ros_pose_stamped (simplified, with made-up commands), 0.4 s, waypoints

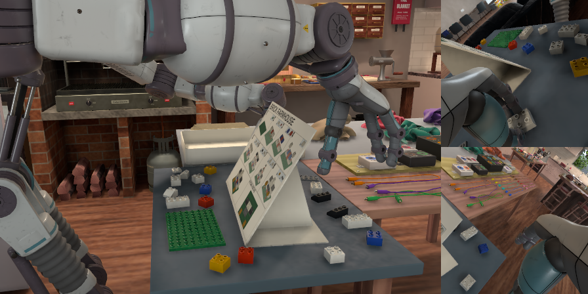R 505 -611 1013, 1 0 -100, 100 -1 1, 119, tips 21 -14 152, 30 130 154, 6 130 155. L 654 -12 809, 0 1 -100, 69 72 1, 26, tips 21 -34 153, 33 -80 154, 9 -80 154. Base. Camera -4 -1130 1224, 40 88 -26, 91 -42 -2
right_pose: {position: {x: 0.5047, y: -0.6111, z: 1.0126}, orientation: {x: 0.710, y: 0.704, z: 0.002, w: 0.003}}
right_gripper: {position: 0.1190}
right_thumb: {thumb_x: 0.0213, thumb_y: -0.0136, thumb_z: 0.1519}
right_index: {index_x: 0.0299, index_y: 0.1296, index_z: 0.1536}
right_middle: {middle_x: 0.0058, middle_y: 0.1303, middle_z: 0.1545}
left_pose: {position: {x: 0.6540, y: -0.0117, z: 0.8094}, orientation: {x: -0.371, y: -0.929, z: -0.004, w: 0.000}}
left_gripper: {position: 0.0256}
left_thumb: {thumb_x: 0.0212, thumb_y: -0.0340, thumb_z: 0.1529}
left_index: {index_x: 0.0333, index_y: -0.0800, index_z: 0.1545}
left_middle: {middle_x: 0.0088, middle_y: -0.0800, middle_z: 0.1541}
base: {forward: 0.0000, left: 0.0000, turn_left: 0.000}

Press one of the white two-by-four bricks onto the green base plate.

right_pose: {position: {x: 0.5046, y: -0.6110, z: 1.0128}, orientation: {x: 0.710, y: 0.704, z: 0.002, w: 0.003}}
right_thumb: {thumb_x: 0.0212, thumb_y: -0.0135, thumb_z: 0.1519}
right_index: {index_x: 0.0300, index_y: 0.1295, index_z: 0.1536}
left_pose: {position: {x: 0.6155, y: 0.0327, z: 0.8449}, orientation: {x: -0.419, y: -0.908, z: -0.005, w: -0.001}}
left_gripper: {position: 0.0106}
left_thumb: {thumb_x: 0.0241, thumb_y: -0.0615, thumb_z: 0.1444}
left_index: {index_x: 0.0314, index_y: -0.0653, index_z: 0.1497}
left_middle: {middle_x: 0.0082, middle_y: -0.0665, middle_z: 0.1490}
